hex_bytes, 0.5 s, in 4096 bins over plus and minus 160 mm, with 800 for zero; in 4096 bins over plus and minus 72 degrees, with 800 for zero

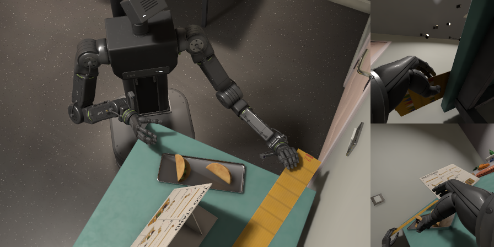R -100 1482 833, 97 5 -22, -19 -39 -90, 81, tips 13 -10 103, 18 89 104, 3 90 105, -11 90 102, -24 88 86. L 396 1591 724, 22 -9 -97, 18 98 -5, 25, tips 13 -21 104, 18 -59 105, 3 -59 105, -10 -59 102, -23 -60 92. Base. Camera 1592, 0 87 50, 100 0 0

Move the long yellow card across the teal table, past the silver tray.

800800800800800800000800800800800800800800800800800800800800800800800800800800800800CE07FE7C380180085080080084180180085E8007FF85D801800800800
